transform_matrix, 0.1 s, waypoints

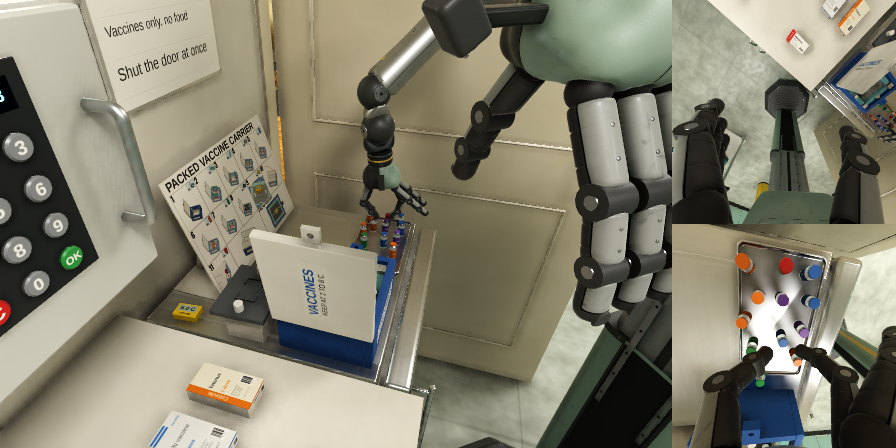R 206 -554 102, -12 5 -99, -91 38 13, 24, tips 0 -22 145, 23 102 129, 0 20 147, -23 102 130. L 406 61 527, 0 0 -100, 0 -100 0, 126, tips 0 76 145, 23 -74 147, 0 -74 147, -23 -74 147. Base. Camera 595 230 665, -26 -78 -57, -95 31 1
right matrix: -0.388 -0.914 -0.120 0.206 -0.922 0.385 0.053 -0.554 -0.002 0.131 -0.991 0.102; gripper: 0.024; thumb: 0.000 -0.022 0.145; index: 0.023 0.102 0.129; middle: 0.000 0.020 0.147; ring: -0.023 0.102 0.130
left matrix: 1.000 0.000 -0.002 0.406 0.000 -1.000 0.002 0.061 -0.002 -0.002 -1.000 0.527; gripper: 0.126; thumb: 0.000 0.076 0.145; index: 0.023 -0.074 0.147; middle: 0.000 -0.074 0.147; ring: -0.023 -0.074 0.147
base: 0.000 0.000 0.000

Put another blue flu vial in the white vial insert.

right matrix: -0.604 -0.790 -0.110 0.206 -0.797 0.598 0.084 -0.540 -0.001 0.138 -0.990 0.080
left matrix: 1.000 0.001 -0.001 0.407 0.001 -1.000 0.001 0.061 -0.001 -0.001 -1.000 0.526
